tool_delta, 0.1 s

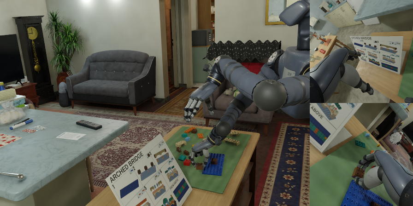R 175 728 1318, -6 100 1, -97 -6 24, 26, tips 15 25 124, 24 66 126, 6 67 125, -10 41 58, -21 40 53. L 153 398 1118, 0 100 0, 93 0 38, 96, tips 15 12 123, 21 -106 124, 4 -106 125, -13 -107 122, -28 -104 102. Base. Camera 792, -2 29 96, 100 6 0

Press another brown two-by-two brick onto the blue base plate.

R488458506501499504485t503531489i498483495m500487494r500501499l500501498 L500500500500500500500 B500500500
